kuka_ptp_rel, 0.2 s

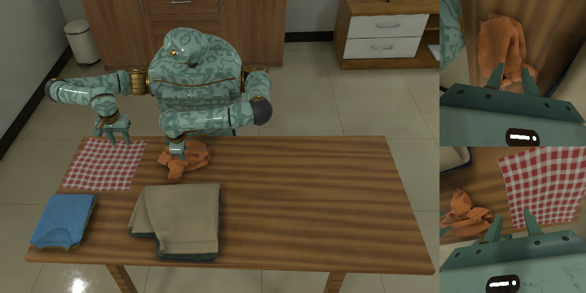R joints 137 63 -91 125 161 -127 111, 435 -264 921, -5 1 -100, -1 -100 -1, 45. L joints 127 7 -95 97 -92 104 -36, 432 -37 857, -26 0 -96, 96 -2 -26, 38. Torso joints 117. Base. Camera 1371 228 1827, -70 -9 -70, -6 100 -7

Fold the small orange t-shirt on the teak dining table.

L: PTP_REL {A1 -0.12, A2 -0.04, A3 0.02, A4 -0.27, A5 0.13, A6 0.05, A7 -0.19}
